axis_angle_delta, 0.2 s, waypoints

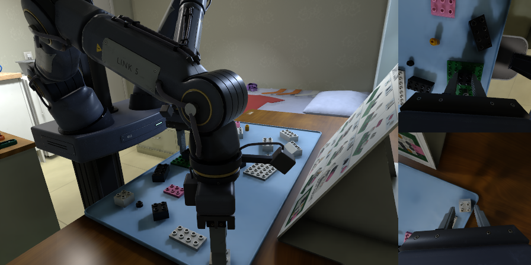R 640 -321 51, 0 0 -100, 46 -89 0, 45. L 388 -50 43, 0 0 -100, -100 -1 0, 30. Base. Camera 801 -587 346, -53 77 -34, 83 55 -7

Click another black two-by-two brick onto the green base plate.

right position: 0.0 0.0 0.0
left position: 0.0 0.0 -0.5; gripper: 0.0
base: 0.0 0.0 0.0
